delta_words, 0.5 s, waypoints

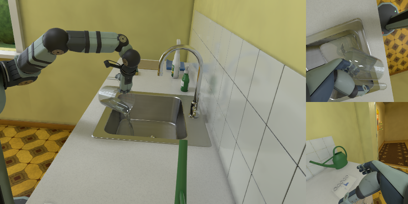R -470 269 515, 85 50 18, 19 3 -98, 81, tips 13 -10 103, 18 89 104, 3 90 105, -11 90 102. L -130 393 1039, -44 32 84, -25 -94 23, 42, tips 13 -12 105, 16 -66 105, 3 -67 105, -11 -70 102. Camera 1487, 3 42 91, 100 -7 0

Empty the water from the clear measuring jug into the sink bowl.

R right 0 tipaway 0 L right 23 near 25 tipaway 10 tipleft 9 close 15t499465489i501521495m500511498r500506499
